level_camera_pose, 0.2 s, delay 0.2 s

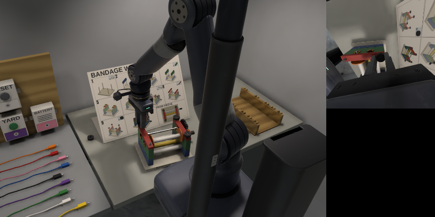R -61 717 887, 0 100 0, -53 0 85, 25. Base. Camera 851, 2 59 81, 100 -4 0
R485679472500600500447500585025 B500500500

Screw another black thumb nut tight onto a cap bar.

R485680472500600500541500591021
